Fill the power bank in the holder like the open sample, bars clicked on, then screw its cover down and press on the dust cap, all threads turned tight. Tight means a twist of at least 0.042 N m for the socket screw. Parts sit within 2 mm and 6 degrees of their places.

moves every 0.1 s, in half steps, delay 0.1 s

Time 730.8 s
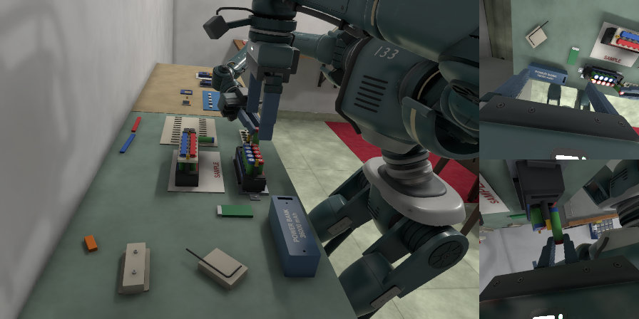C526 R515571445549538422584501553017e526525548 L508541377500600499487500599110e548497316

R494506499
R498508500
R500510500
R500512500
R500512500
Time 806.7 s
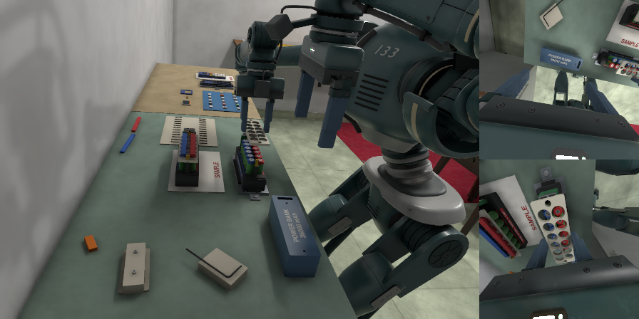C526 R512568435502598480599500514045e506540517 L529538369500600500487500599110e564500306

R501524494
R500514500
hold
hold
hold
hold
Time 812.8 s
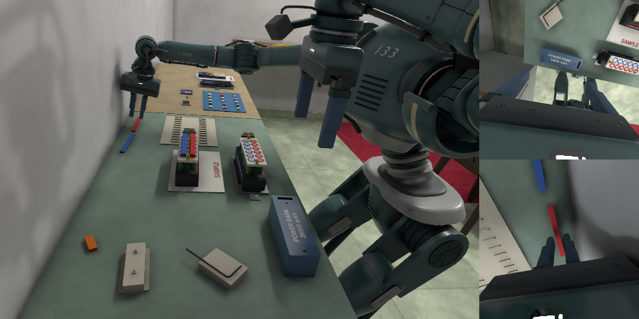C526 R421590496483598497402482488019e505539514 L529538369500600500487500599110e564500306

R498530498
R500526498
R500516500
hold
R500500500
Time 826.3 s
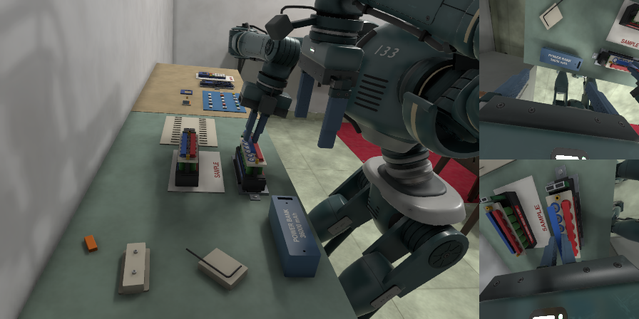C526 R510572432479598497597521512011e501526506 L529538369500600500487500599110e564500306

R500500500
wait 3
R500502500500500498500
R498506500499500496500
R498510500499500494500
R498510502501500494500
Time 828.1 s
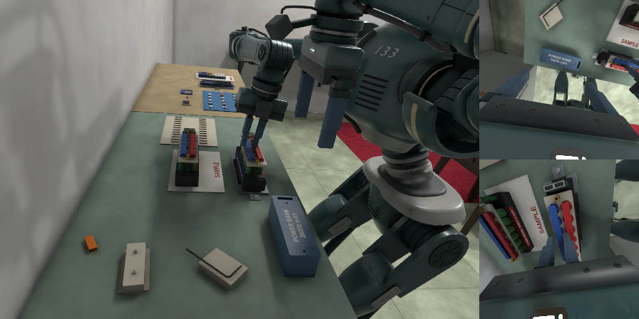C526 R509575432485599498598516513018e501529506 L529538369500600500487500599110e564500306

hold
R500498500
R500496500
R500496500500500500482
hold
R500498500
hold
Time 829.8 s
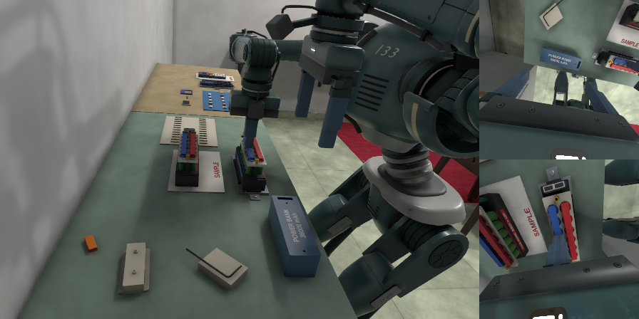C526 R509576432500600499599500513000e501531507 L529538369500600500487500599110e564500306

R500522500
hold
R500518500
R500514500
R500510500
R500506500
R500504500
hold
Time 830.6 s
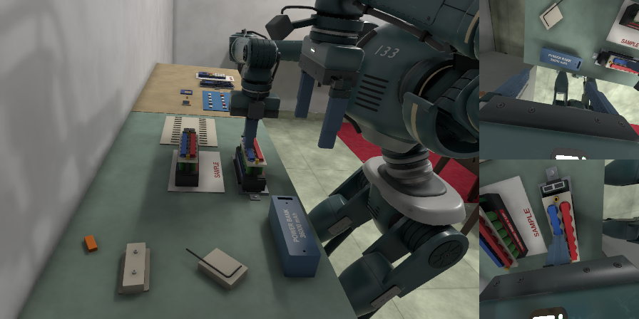C526 R510576432500600500599500513000e501531507 L529538369500600500487500599110e564500306

hold
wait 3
R500492500 L496504491
R500478498500500500510 L493510478
R503466486498500500507 L485518456e528520484
R510464472494502499513 L479526436e537528482
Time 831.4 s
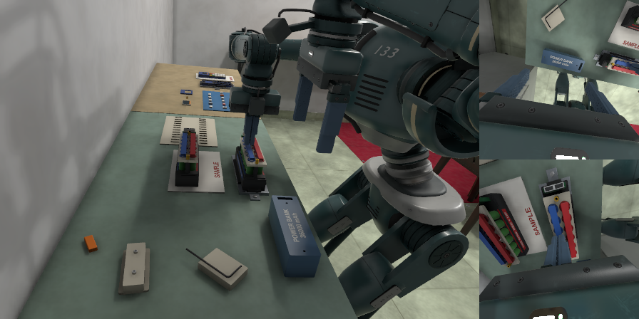C526 R510573432500600499599500513006e501530507 L527539366500600500487500599110e565502305

R520482447488502499500 L471534418e544536479
R527504424484500498518 L468540405
R533518407482500498500 L467542400
R537522398478502497518 L465542400
R538524394476502499500 L468536413
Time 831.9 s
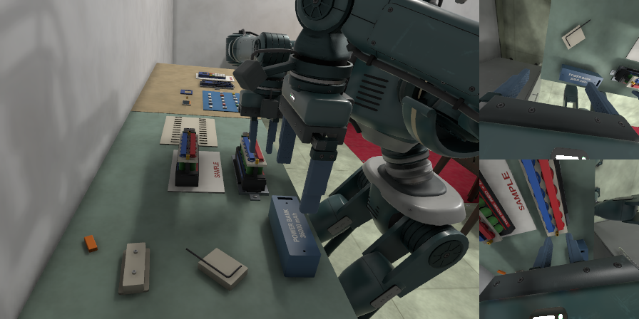C526 R516572413502599486599500512032e499530495 L519549342500600500487500599110e577511300

R538524394476502499518 L475530427
R538522394476502497500 L483520449
R538522396478502497515 L488512471
R534520403478502499500 L494506489
R529518416480502500505 L499502496
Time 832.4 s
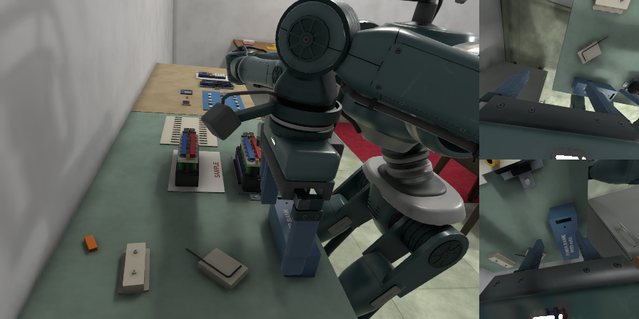C526 R527578384504594466599500510065e501538476 L514555328500600500487500599110e581516299

R519512443486500499500
R512508466492500498500
R506504483
hold
hold
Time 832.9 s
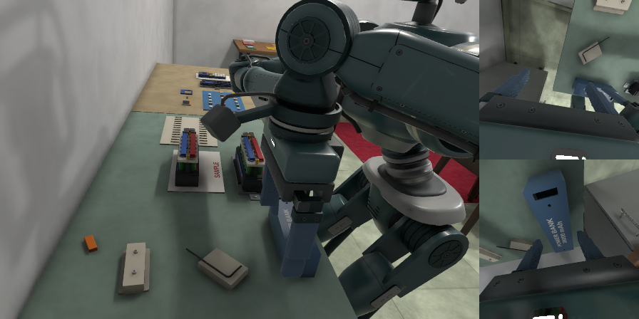C526 R531580373504591458600500510068e505542467 L514555327500600500487500599110e581516299

hold
hold
R500510502500500502500
R500520502
R500530502
R500532500
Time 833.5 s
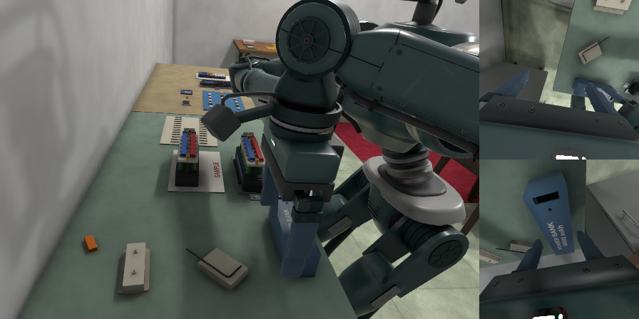C526 R531583373504591458600501510068e505543467 L514555327500600500487500599110e581516299

R500532500
R500524500
R500512500
hold
hold
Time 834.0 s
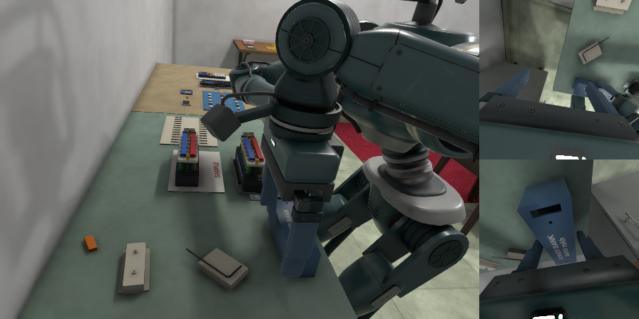C526 R531589373504590458600501510068e505546468 L514555327500600500487500599110e581516299

R500502500500500500479
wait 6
R500500500500500500490
hold
hold
hold
hold
R500486500
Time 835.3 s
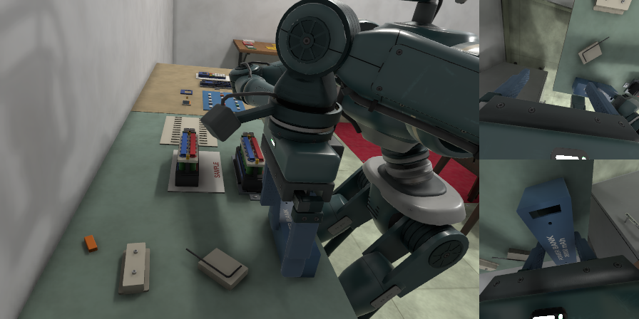C526 R531589373504590458600501510054e505546468 L514555327500600500487500599110e581516299

R500468502
R499444506
R499426514
R497416534
R493418558
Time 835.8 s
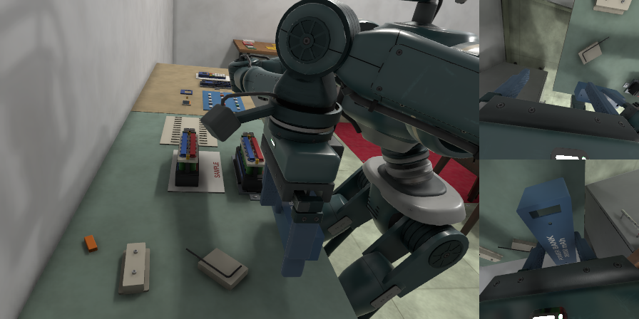C526 R531578375504590457600501510054e504541468 L514555327500600500487500599110e581516299

R489436588500498500500
R488460610
R487486622500498500500
R486500626
R486506628
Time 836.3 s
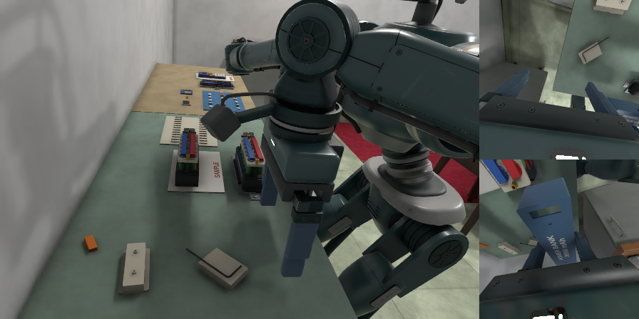C526 R528564399503590457599501511054e500535491 L514555327500600500487500599110e581516299

R487508624502498498500
R489508614
R490508598500498500500
R493506570500498500500
R497504542
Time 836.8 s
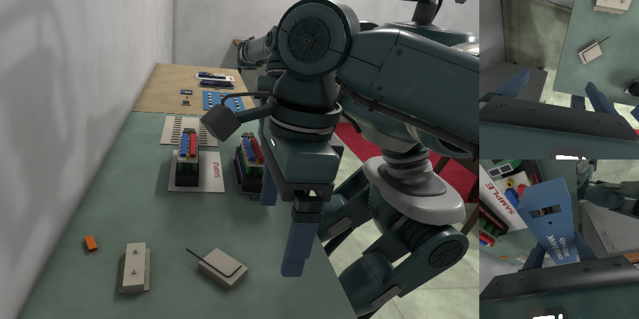C526 R524566430504590457599501512054e509538525 L514555327500600500487500599110e581516299

R498502518
hold
hold
hold
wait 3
R488500499
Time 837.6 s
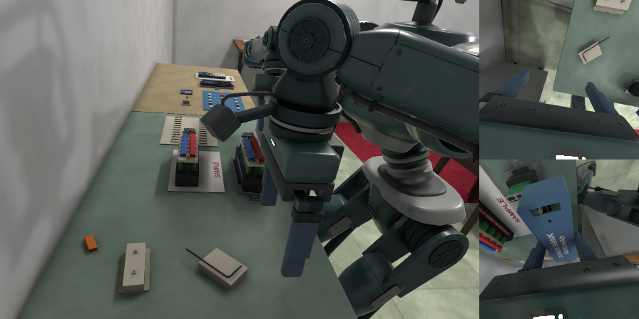C526 R524566436504590457599501512054e513538532 L514555327500600500487500599110e581516299

R476500497
R460502495
R452504493
R458504495
R470502495
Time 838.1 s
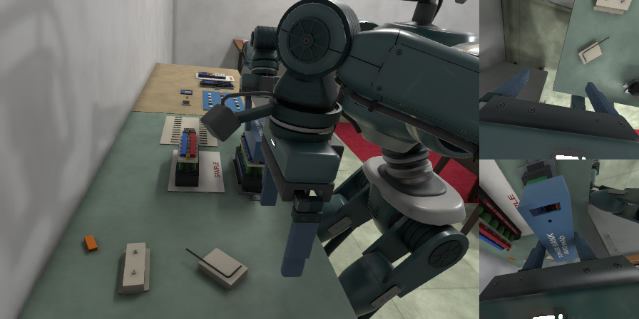C526 R515567435505590457599501513054e513538531 L514555327500600500487500599110e581516299

R484500498502500500500
hold
hold
hold
R500502500
R500504500
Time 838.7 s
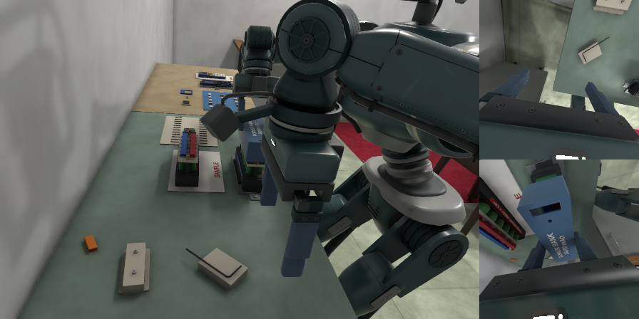C526 R512567434504591458599501513054e512538530 L514555327500600500487500599110e581516299

R500508500
R500510500
R500510500
R500510500
R502510500
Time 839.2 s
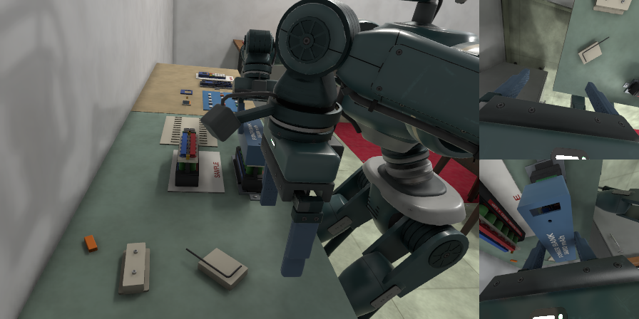C526 R512569434504591458599501513054e513539530 L514555327500600500487500599110e581516299

R502512500
R500512500
R500510500
R500510500
R500510500
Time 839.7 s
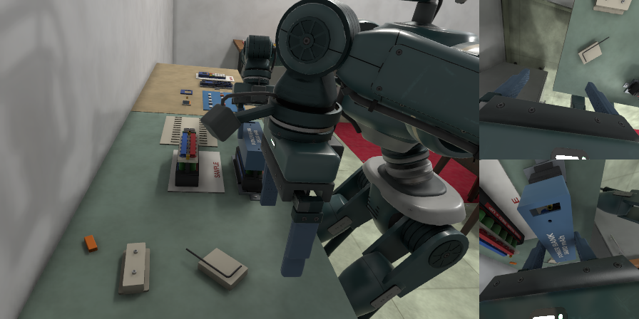C526 R512572434505591458599501513054e514541531 L514555327500600500487500599110e581516299

R500510500
R500510500
R500510500
R500510500
R500510502500500498500
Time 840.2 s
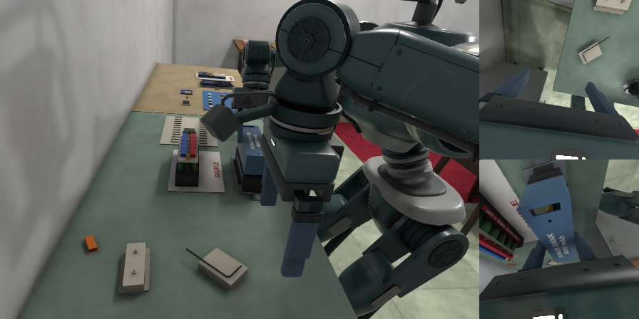C526 R512575434505591458599501513054e514542531 L514555327500600500487500599110e581516299

R498510502499500496500
R498510502
R498508502499500496500
R500508502
R500512502
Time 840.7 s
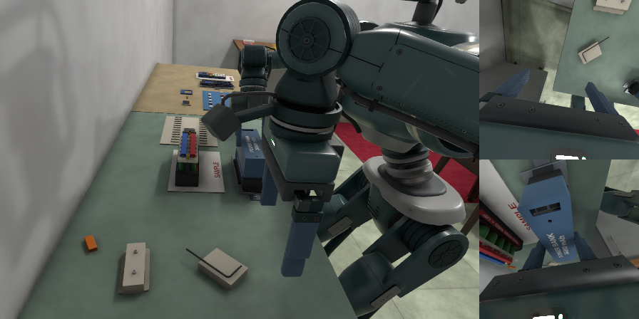C526 R511577435507590456599498513054e515544532 L514555327500600500487500599110e581516299

R500514500
R500500500500500500500
hold
hold
hold
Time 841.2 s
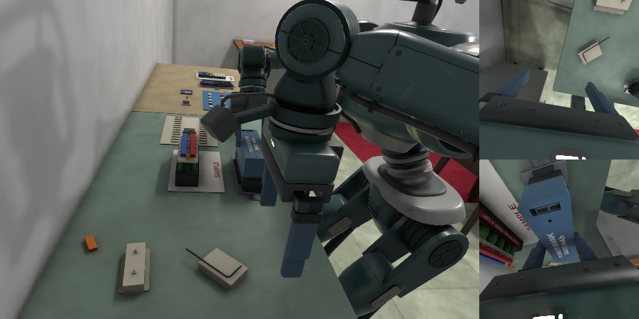C526 R511578435507589456599498513054e516544533 L514555327500600500487500599110e581516299

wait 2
R500492500
R500486500
R500480498502500502500
R502478498
R502478500
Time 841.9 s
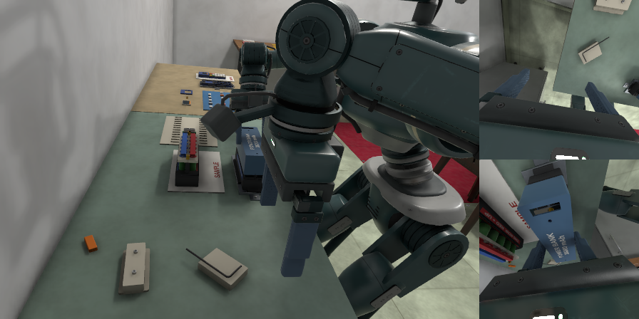C526 R511575435507590456599499513054e515543532 L514555327500600500487500599110e581516299

R500478500
R500478500502500502500
R502480498
R502478498
R502478500502500500500
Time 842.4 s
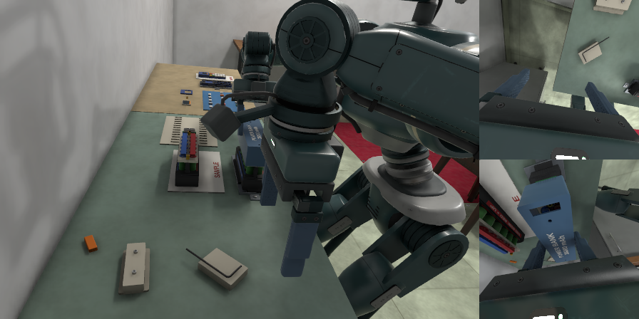C526 R512569435506590457599500513054e513540531 L514555327500600500487500599110e581516299

R512484501
R526492502
R540496505500500502500
R546498506
R540500505
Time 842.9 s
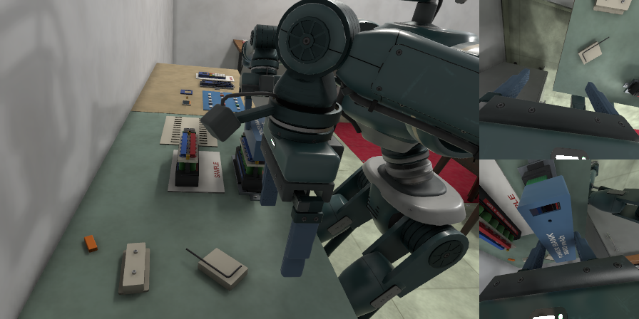C526 R517566435505591458599501513054e513538530 L514555327500600500487500599110e581516299

R530502505
R516500503
hold
hold
R500500500
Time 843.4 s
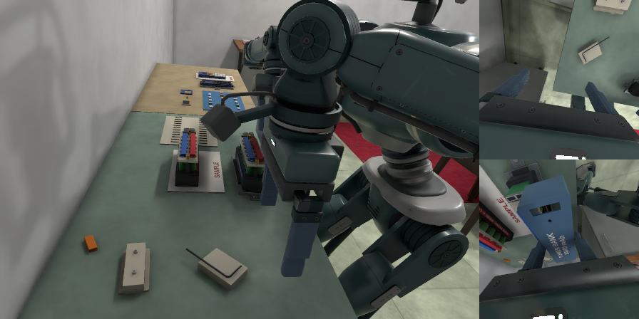C526 R524566436505591458599501513054e513538531 L514555327500600500487500599110e581516299

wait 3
R490500498
R476502497
R461504493
R450504493
R454502494500502500500
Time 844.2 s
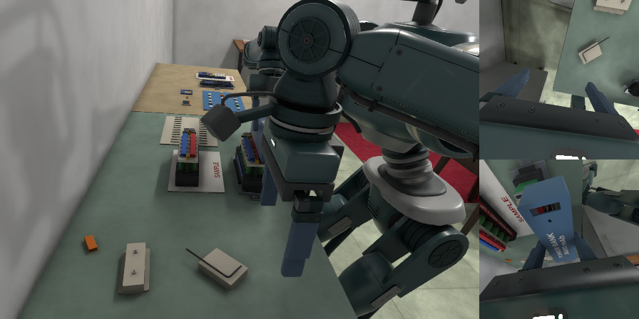C526 R519567435505591458599500513054e513539531 L514555327500600500487500599110e581516299

R462506496
R478512497
R492512500
hold
hold
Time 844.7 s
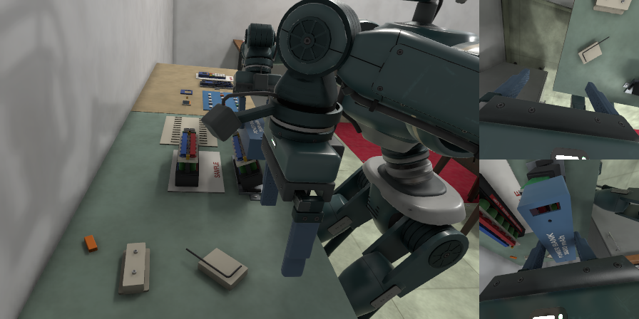C526 R512565434504590457599502514054e512538530 L514555327500600500487500599110e581516299

R500514500
R500516500
R500520500
R502526500
R502530500
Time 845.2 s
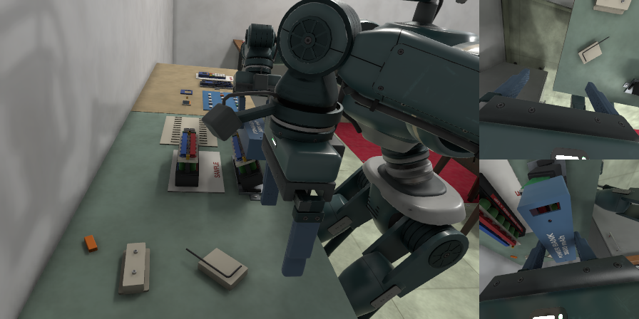C526 R512566434503590457599503514054e512538530 L515555327500600500487500599110e581516299

R498500500500500500500
hold
hold
hold
hold
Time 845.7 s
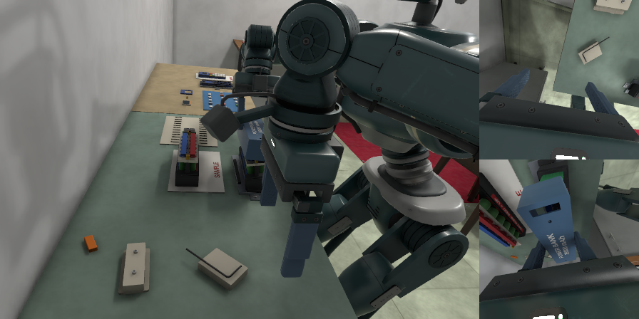C526 R512566434503590457599503514054e513539530 L514555327500600500487500599110e581516299

hold
hold
R502500500500502498500
R506500501503502497500
R518500504
R530498505500500498500
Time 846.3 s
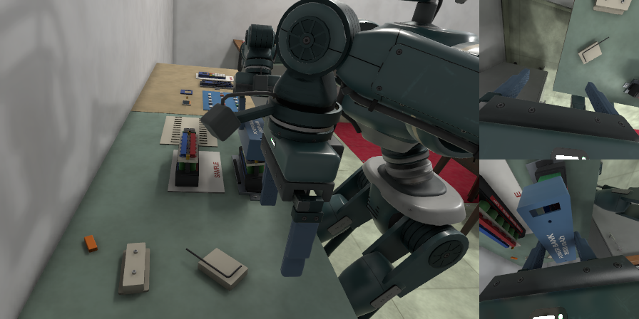C526 R512566434504590458599502513054e512539530 L514555327500600500487500599110e581516299

R539500507
R546500506
R540500505
R530500505
R516500502
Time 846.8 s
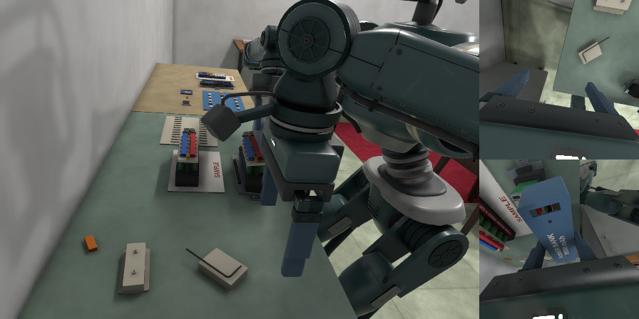C526 R523566436504590458599501513054e513539531 L514555327500600500487500599110e581516299

hold
hold
hold
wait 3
R500488502 L499502512500496500500
R499478504 L500504527500488500496
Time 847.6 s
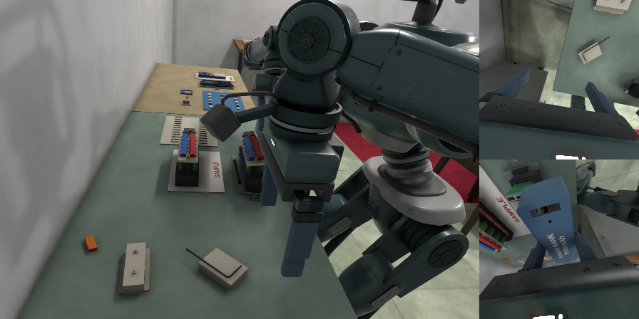C526 R524566436505590458599501513054e513539531 L514555328500600500486500599110e581516299

R494468517 L499506551498478500500
R491468533 L498510573498470498495
R481478559 L496512600497458497500
R474494582 L497514616496450499496e425476522
R469504602 L497516624496448499500e413470534
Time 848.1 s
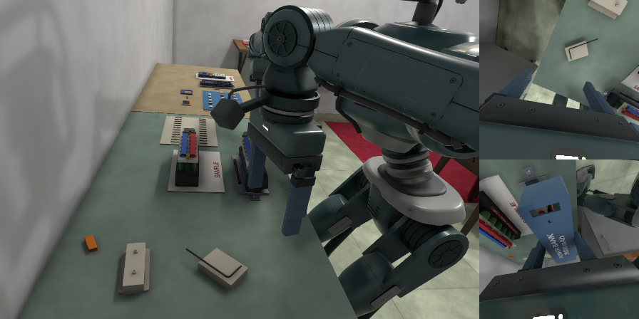C526 R521559446505590457599501513054e517535538 L514558347502600497459503591097e572513301

R467506610 L497518622498448498495e408470543
R465506613 L497518624498446498500e404472553
R465506613 L497518624498446498495e401478566
R465506611 L497520624498446498500e405480575
R466506609 L497520626501446496496e411482587
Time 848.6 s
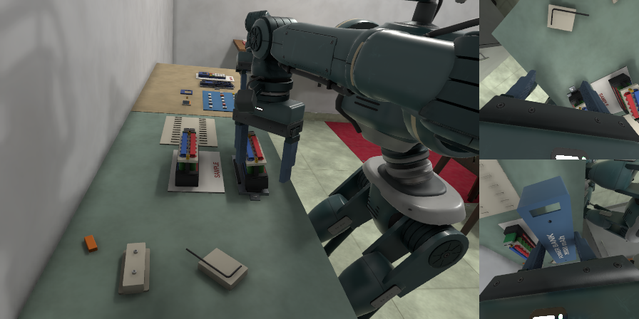C526 R511561476505590457599501513054e546529560 L512563380505600495421507561087e546506314

R470506598502500500500 L497522624501446496500e420484593
R474504582 L497522624498446498495e425494600
R482502555 L495522622498448498500e434500602
R491502533 L496522620500448498497e446502603
R497502516 L497520608500454498500e461502592
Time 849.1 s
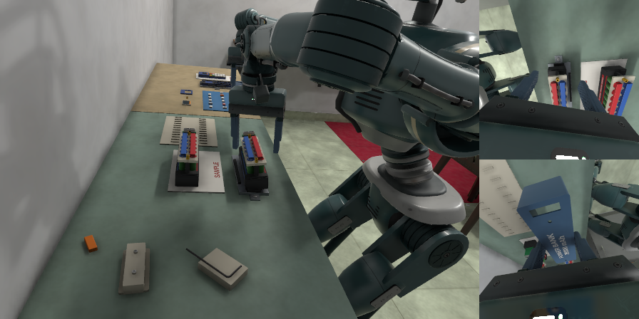C526 R504562497504590458599501513054e562522565 L512569414509600497402510516075e524503341

L497516587500462498500e473506574
L495510558502474498500e485504550
L497504534502484500500
L498502516
hold
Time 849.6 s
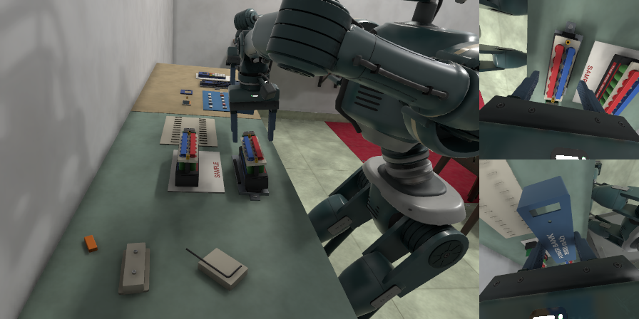C526 R504562498504591458599501513054e563522565 L511572432511599500401511490075e518503359

hold
hold
hold
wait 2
L500514500500500498500
L502530500501500496497
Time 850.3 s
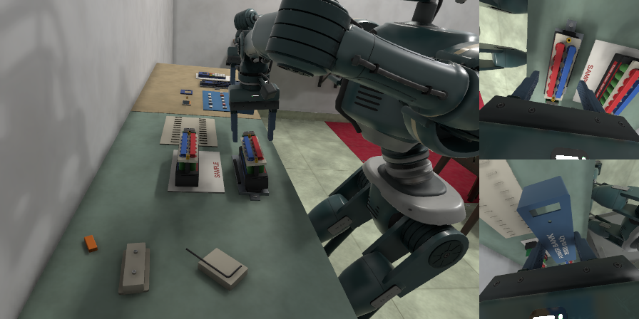C526 R504562498504591458599501513054e563522565 L511572432510599500401510490075e517503360

L504548501
L506558501500500500496
L508560500
L508554500
L506540501
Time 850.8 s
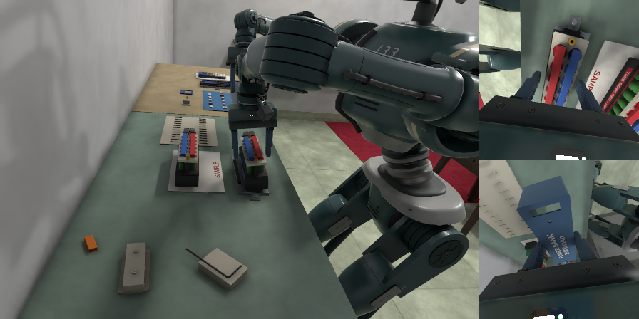C526 R504562498504591458599501513054e562522565 L512585432512599500401512490069e516510361

L504528501
L502514500
hold
hold
L500500500500500500478
